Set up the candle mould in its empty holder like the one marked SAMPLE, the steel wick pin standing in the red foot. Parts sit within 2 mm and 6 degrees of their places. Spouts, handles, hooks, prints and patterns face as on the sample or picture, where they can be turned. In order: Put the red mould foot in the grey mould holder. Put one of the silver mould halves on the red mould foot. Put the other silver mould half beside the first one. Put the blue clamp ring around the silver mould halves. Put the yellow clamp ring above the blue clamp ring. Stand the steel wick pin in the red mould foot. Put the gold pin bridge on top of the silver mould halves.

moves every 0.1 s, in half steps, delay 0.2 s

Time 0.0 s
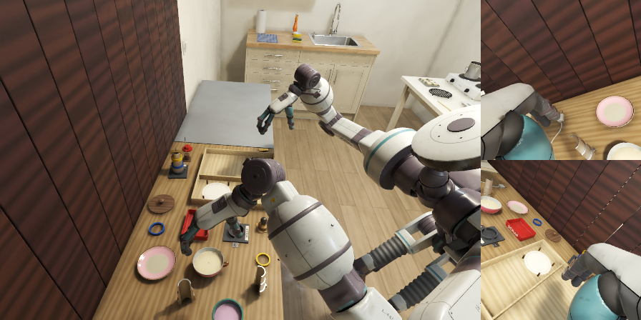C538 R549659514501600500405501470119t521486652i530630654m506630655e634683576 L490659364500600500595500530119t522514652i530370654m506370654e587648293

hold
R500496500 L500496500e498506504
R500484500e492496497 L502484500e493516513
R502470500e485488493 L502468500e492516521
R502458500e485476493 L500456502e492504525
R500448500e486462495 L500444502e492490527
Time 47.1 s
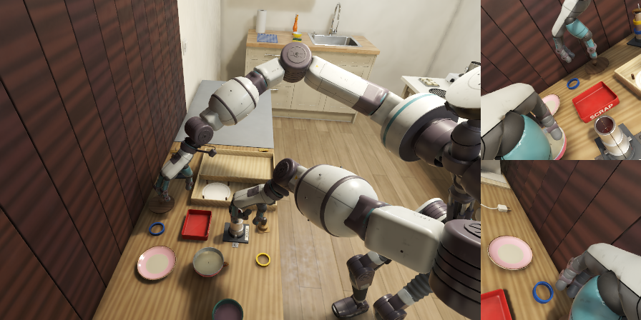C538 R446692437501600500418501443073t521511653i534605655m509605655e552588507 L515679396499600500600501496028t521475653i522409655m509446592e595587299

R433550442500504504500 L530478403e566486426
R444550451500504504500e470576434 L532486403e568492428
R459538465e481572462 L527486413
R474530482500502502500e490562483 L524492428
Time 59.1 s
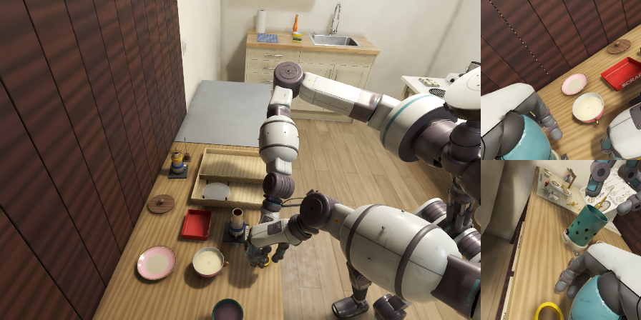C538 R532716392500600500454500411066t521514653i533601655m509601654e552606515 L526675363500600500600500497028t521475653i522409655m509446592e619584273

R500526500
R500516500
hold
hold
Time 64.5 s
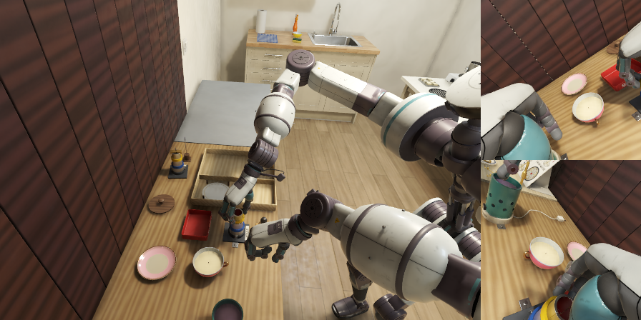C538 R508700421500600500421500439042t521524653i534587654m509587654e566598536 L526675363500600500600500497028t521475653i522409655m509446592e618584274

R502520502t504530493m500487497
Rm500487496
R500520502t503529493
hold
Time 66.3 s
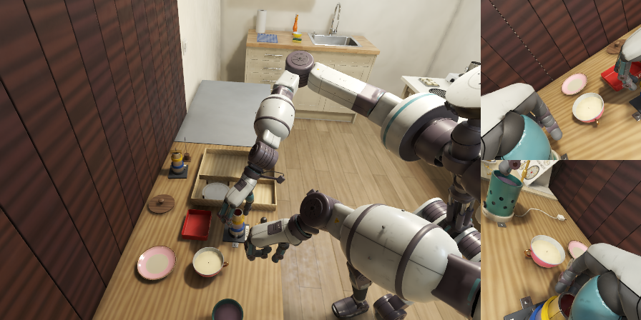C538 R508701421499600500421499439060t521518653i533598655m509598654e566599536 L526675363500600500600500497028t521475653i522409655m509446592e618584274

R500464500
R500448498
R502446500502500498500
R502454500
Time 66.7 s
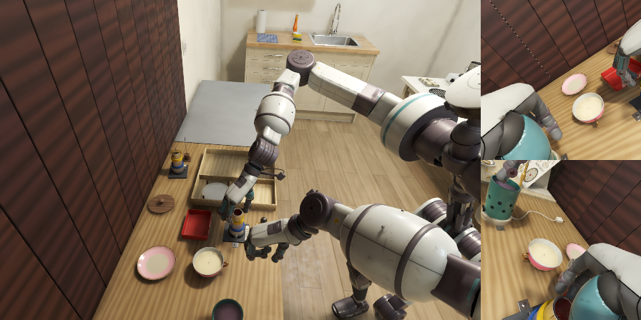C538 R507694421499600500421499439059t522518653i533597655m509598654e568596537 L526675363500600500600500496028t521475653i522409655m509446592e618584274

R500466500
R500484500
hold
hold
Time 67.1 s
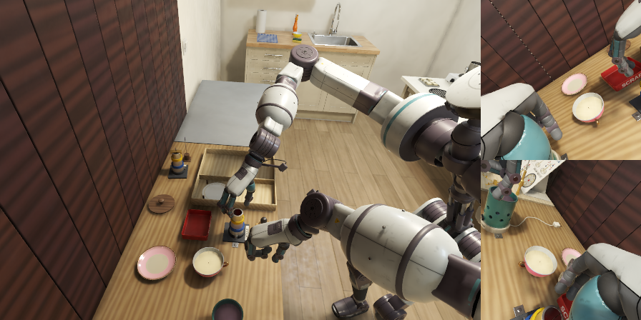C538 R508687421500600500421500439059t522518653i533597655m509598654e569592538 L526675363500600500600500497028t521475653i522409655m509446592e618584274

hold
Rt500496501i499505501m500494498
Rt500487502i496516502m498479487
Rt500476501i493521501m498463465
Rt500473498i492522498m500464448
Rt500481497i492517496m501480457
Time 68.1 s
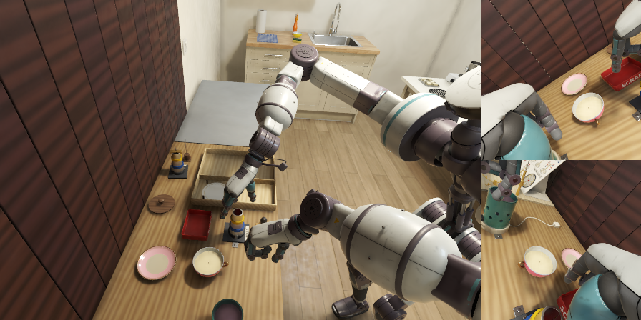C538 R508687421500600500421500439084t521487652i522629653m508555596e569592538 L526675363500600500600500497028t521475653i522409655m509446592e618584274

R491498517500508500500t500505501i499496501
R481494538500516500500t500508501i500492502
R471492563498522500500t500510501i500490502e527518536
R461490586500526500500t500510500i500489501e536518545
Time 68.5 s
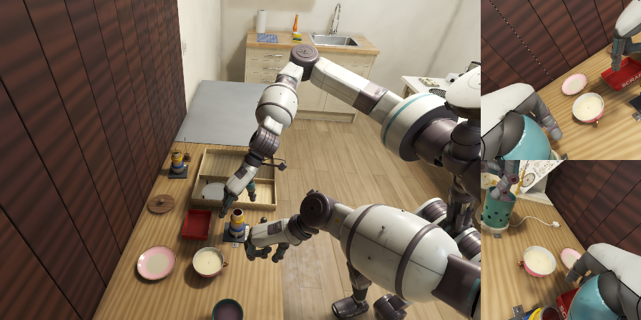C538 R507687423500600500419500442080t521490653i521627653m509555593e571593540 L526675362500600500600500497028t521475653i522409655m509446592e618584274

R456490598500526500500t500511500i500489500e540518547
R452486600500524500500t500511500i500490500e542514545
R454488600500524500500t500510500i500491500e540518541
R454488600500524500500t500510496i500490495
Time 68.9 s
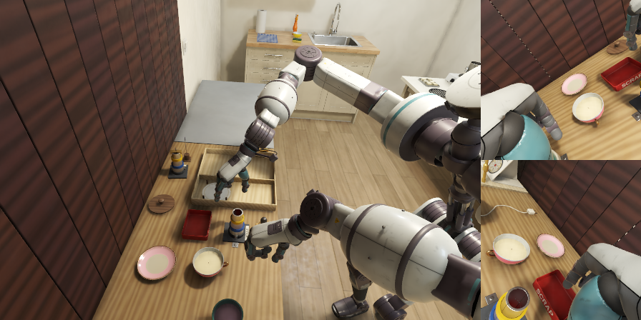C538 R498684441500600500410500457060t522503653i521612655m509555593e579597549 L526675363500600500600500496028t521475653i522409655m509446592e618584274

R452488600500524500500t501511488i501491490
R452490600502522500500t502510485i502491486
R452488598502522502500t502507486i503492485
R454490600502522502500t501507490i502491490
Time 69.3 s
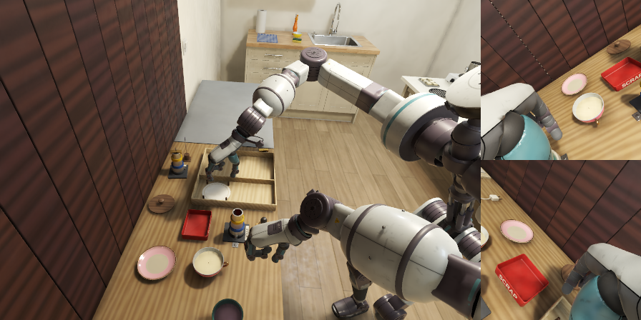C538 R490682459500600499404500471041t522515649i522600650m509555593e585599555 L526675363500600500600500497028t521475653i522409655m509446592e618584274

R452490600502522500500t501508495i502491495e524514520
R452492600500522500500t500510497i501490499e517514515
R452494600500522500500t500508499i501494500e515512513
R452492600502522502500i501495500e511508509
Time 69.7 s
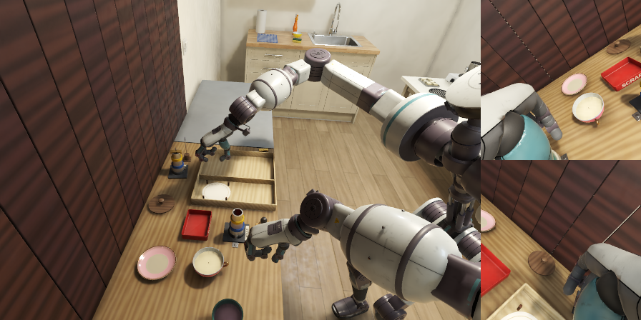C538 R479680483500600500401500488024t524527634i525588636m509555593e591602560 L526675363500600500600500497028t521475653i522409655m509446592e619584273

R454494600502522502500t500504500i501495500
R454496600502524500500t500501500i500499500
R452496600502524500500t500501499i500494498m500499498
R452498600502524502500t500498500i500499500m500499500
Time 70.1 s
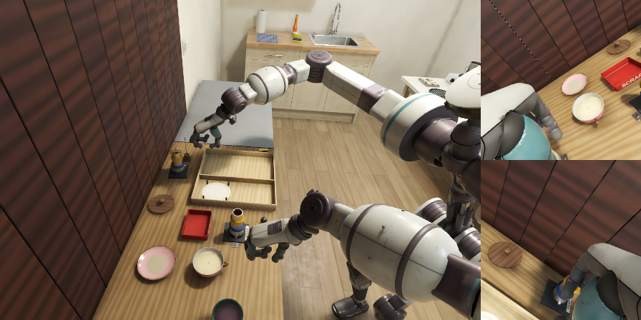C538 R470679501500600499400500502014t524534633i526581636m509555593e593603562 L526675363500600500600500497028t521475653i522409655m509446592e618584274

R452500600500522502500t500502500
R452502600500524500500t500502499i500498499m499500500e485500489
R452506598502524500500t501509497i501492497m500500497e477502484
R452512596502526502500t500502500i500501500m500501500
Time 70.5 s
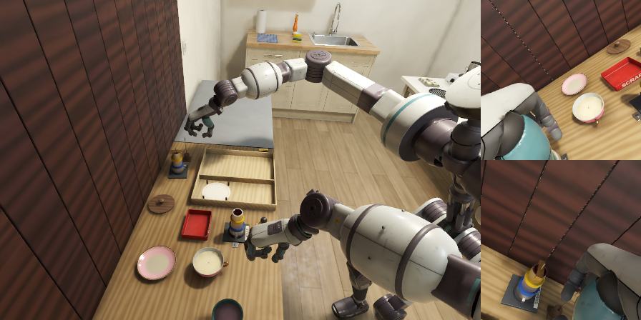C538 R459678525500600499402501521011t524535633i526578635m509554593e591603560 L526675363500600500600500497028t521475653i522409655m509446592e618584274

R457518588502524502500
R464524573502522502500i499505502m500500502
R476528550502518502500
R484528527502514502500
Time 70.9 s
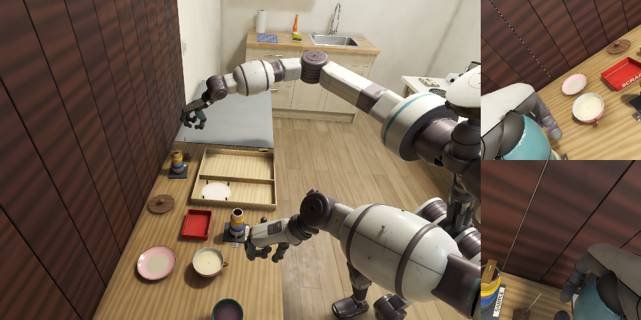C538 R450681545501600499408501538007t524538633i526578635m509555593e585603556 L526675363500600500600500497028t521475653i522409655m509446592e618584274

R493518511502508502500
hold
hold
R502498500500500500500
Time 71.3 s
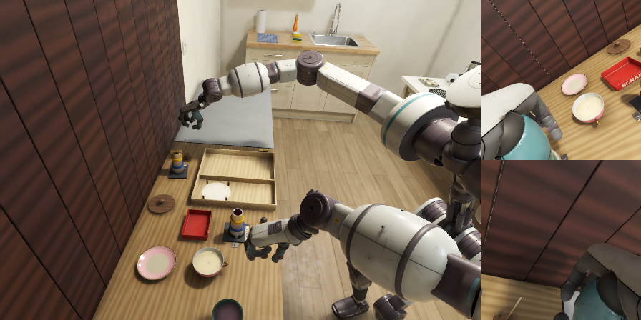C538 R447686551500600500411500546008t524538633i526579635m509554593e582603554 L526675363500600500600500497028t521475653i522409655m509446592e618584274

R500500500
hold
R498502496
R492506481502500504500
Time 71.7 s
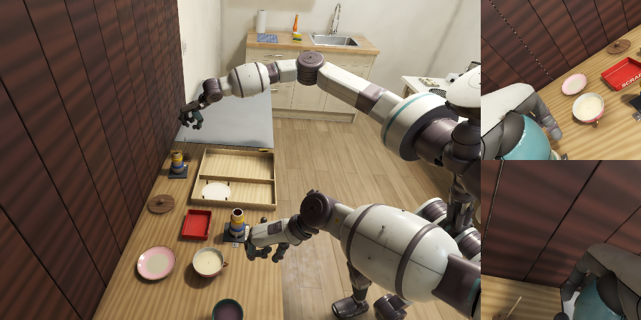C538 R447685551500600500411500546008t524537633i526579635m509554593e582603554 L526675363500600500600500497028t521475653i522409655m509446592e618584274

R485512463503500508500
R480516454505500510500
R480520454505500510500
R480524460505500508500
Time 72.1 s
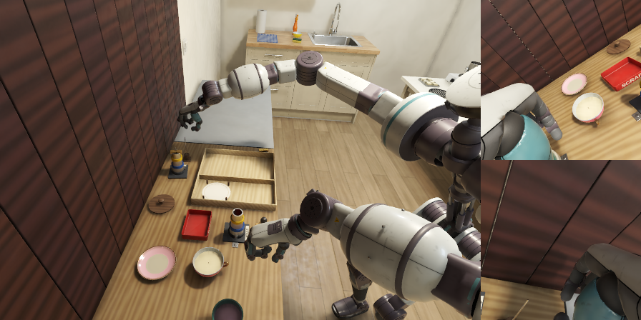C538 R445687546496600501411496546008t524537633i526579635m509554593e580603552 L526675363500600500600500497028t521475653i522409655m509446592e618584274

R485528467504500506500
R490532481502500504500
R497532492
R500520502
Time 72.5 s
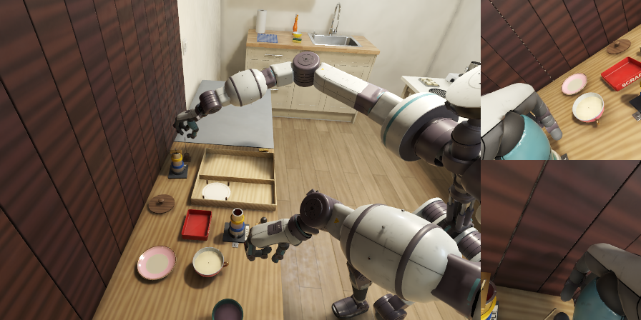C538 R441692538492600505412490546008t524537633i526579635m509554593e576603548 L526675363500600500600500497028t521475653i522409655m509446592e618584274

hold
hold
hold
Rt500504500i500498500
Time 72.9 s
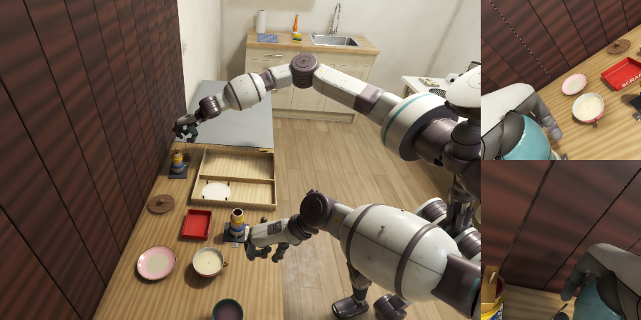C538 R441696538491599505412490546008t524537633i526579635m509554593e576604548 L526675363500600500600500496028t521475653i522409655m509446592e618584274

Rt500507500i501495500
hold
Ri501495500
Rt500502500i500495500
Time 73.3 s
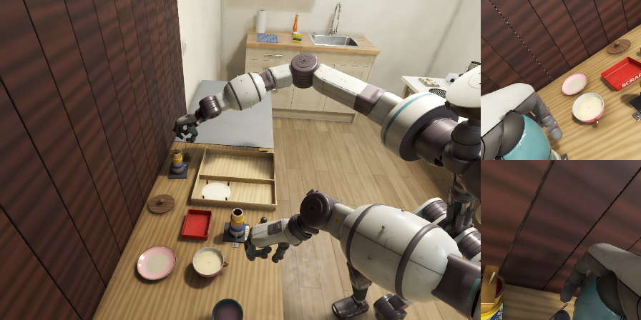C538 R441696538491599505412490546001t524543633i527575635m509554593e576604548 L526675363500600500600500497028t521475653i522409655m509446592e618584274

Rt500502500i500495500
Rt500503500i500495500
Rt500503500i501495500
Rt500504500
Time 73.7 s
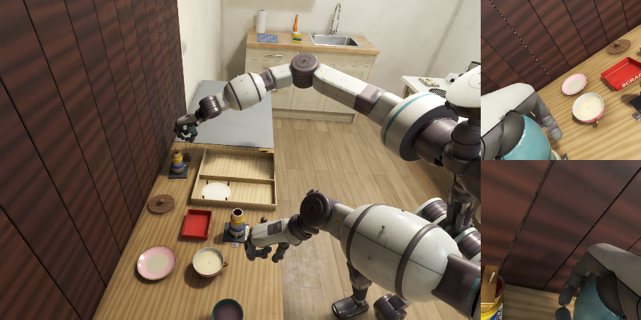C538 R441696538491599505412490546000t524546633i527569636m509554593e576604548 L526675363500600500600500497028t521475653i522409655m509446592e618584274

Rt500499500i500499500
Rt500502498i500498498m500500499
Rt501505497i501495497m500499496
Rt501507496i501493496
Rm500500496
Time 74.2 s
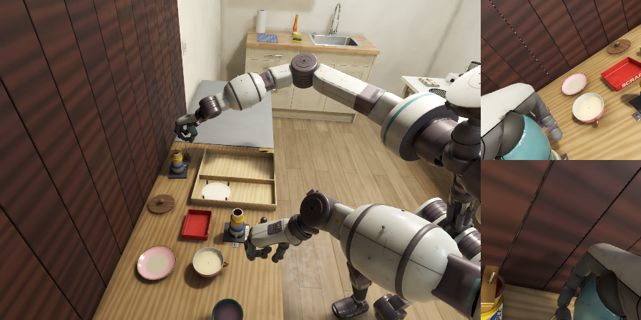C538 R441696538491599505412490546000t524547633i528567635m509554593e576604548 L526675363500600500600500497028t521475653i522409655m509446592e618584274

Rt501507497m500500496
Ri501494497m500500496
Rm500500496
R500496500m500500496
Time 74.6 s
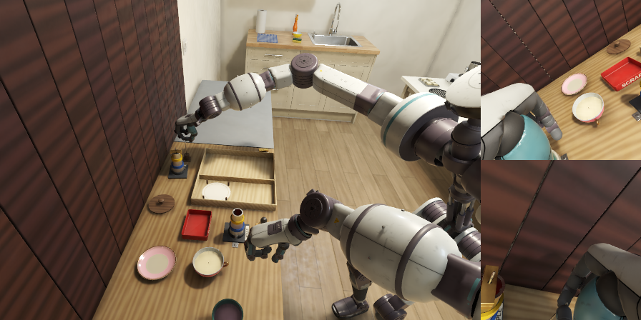C538 R441696538491599505412490546000t524548632i528566635m509554587e576604548 L526675363500600500600500497028t521475653i522409655m509446592e618584274

R500476500
R502454496m500500496
R514436477500496502500e522488520
R528434455500492500500
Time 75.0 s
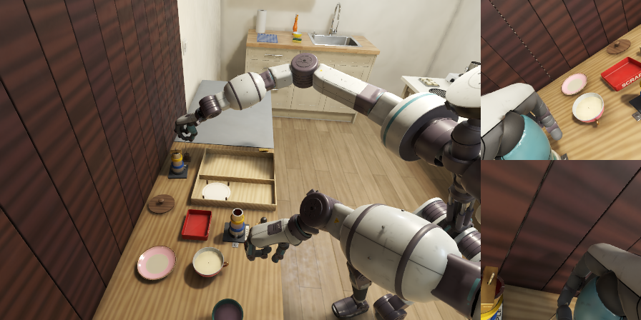C538 R441693538491599505412490546000t524548632i528566635m509554583e577603548 L525675363500600500600500496028t521475653i522409655m509446592e618584274

R540442432500490500500m500501498
R545452418500490500500
R550462409500490498500
R552464407500490498500
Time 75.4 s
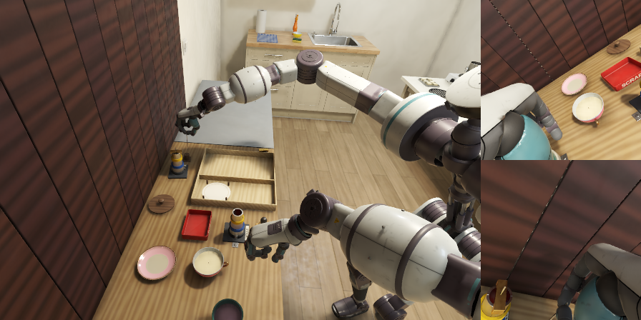C538 R447680527490599504409489541000t524548632i528566635m509554579e583600554 L526675363500600500600500496028t521475653i522409655m509446592e618584274

R552466407500490498500
R552466407500490498500e508494505
R552468407500490498500
R552470407498490498500
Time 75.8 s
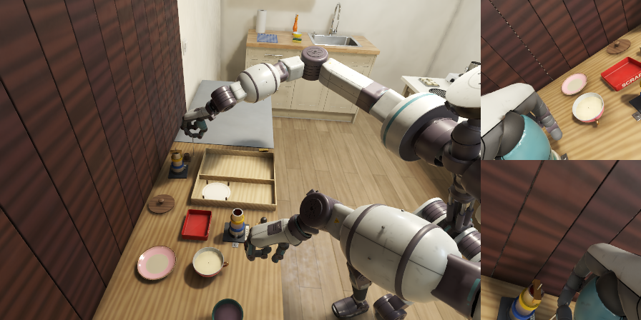C538 R458672508489599504407489535000t524548632i528566635m509555579e586597556 L526675363500600500600500497028t521475653i522409655m509446592e618584274

R552468405498490498500
R552470405500492498500
R552470405500492498500
R552472405500490498500e487484485
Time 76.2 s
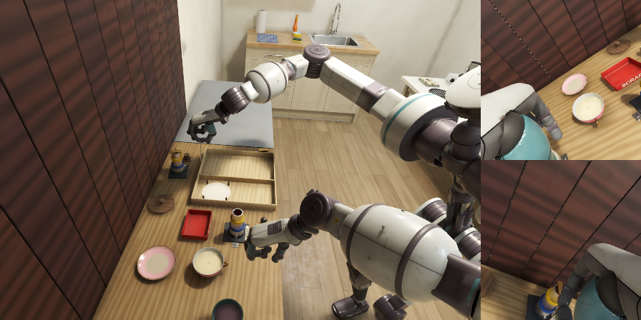C538 R469666489489599503405489528000t524548632i528566635m509555579e586594555 L526675363500600500600500496028t521475653i522409655m509446592e618584274

R552472407500490498500
R552474407500490498500
R552474405500490500500
R554474405500492500500
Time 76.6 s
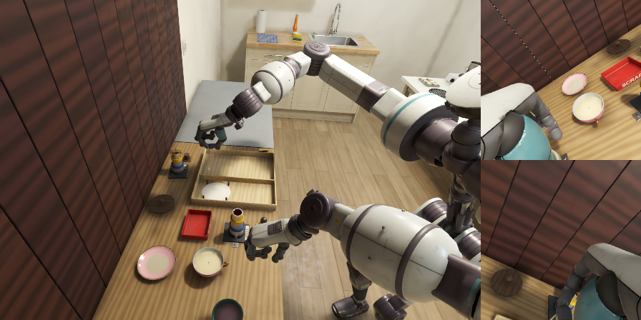C538 R480660469489599503403489522000t524548632i528566635m509555579e583590551 L526675363500600500600500497028t521475653i522409655m509446592e618584274

R554474407500492498500
R552476407498490498500e475470462
R552478407498490498500e474470460
R552480407500490498500e472468454
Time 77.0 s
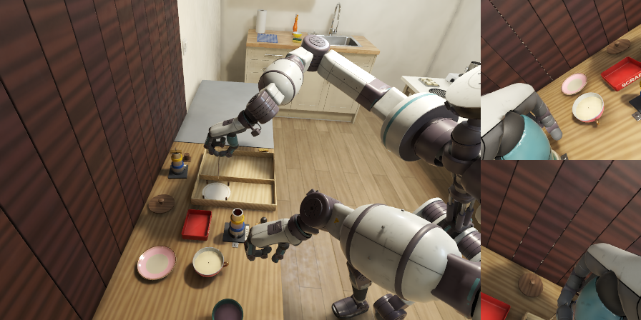C538 R491654450489599502402489516000t524548632i528566635m509555579e578582544 L526675363500600500600500497028t521475653i522409655m509446592e618584274

R549482414500490498500e474470456
R542488424500490500500
R531496443500490500500
R521502464
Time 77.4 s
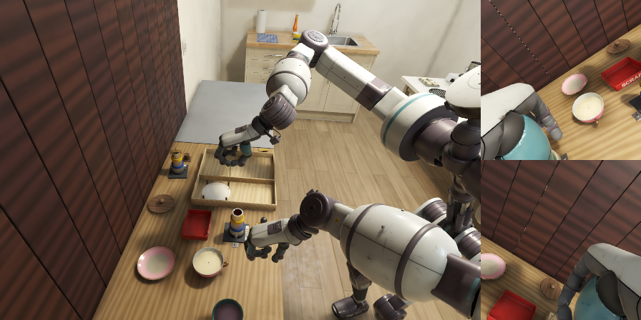C538 R501650431489599501401489509000t524548632i528566635m509555579e573576534 L526675363500600500600500497028t521475653i522409655m509446592e618584274

R511504483498496498500
hold
hold
hold
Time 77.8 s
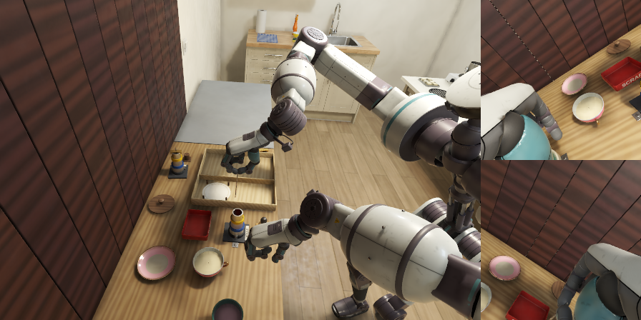C538 R505650424489599500401489504000t524548632i528566635m509555579e571575532 L526675363500600500600500497028t521475653i522409655m509446592e618584274

R504520500496500500500
R510542497492500501500
R512554499490500499500
R508554499490500499500
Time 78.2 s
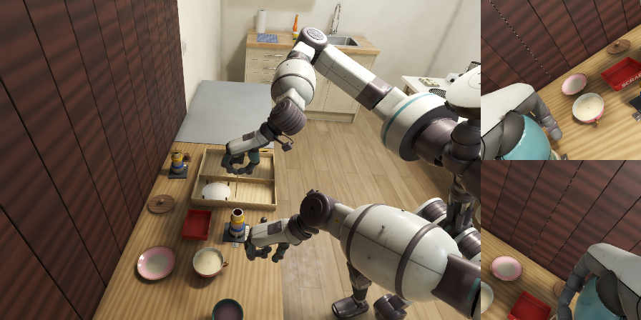C538 R506653424489599498401489505000t524548632i528566635m509555579e571577533 L526675363500600500600500497028t521475653i522409655m509446592e618584274

R506560499e491534509
R504568498496500500500
R502572500t502506497m500501500
R500574500
